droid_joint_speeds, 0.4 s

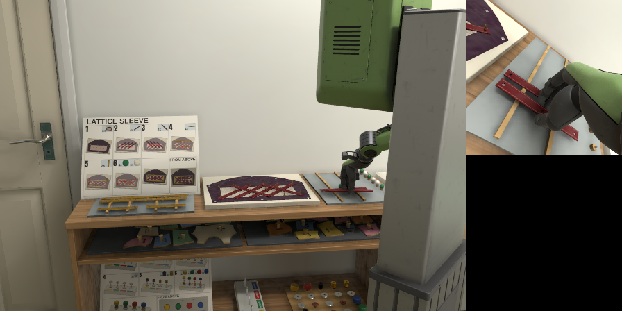R joints -34 48 100 -44 75, 305 -466 33, 2 -3 -100, 77 -64 4, 15, tips 15 31 125, 24 62 125, 6 61 126, -10 41 63. Torso joints 874. Base. Camera -357 817 548, 67 -70 -27, -72 -69 0

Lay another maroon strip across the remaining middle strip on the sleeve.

[0.04, 0.14, 0.13, -0.28, 0.30, 1.00, 0.000, 0.000, 0.000, 0.000, 0.000, 0.000, 0.000, 0.000, 0.000, 0.000, 0.000, 0.000, 0.000, 0.000, 0.000, 0.000]
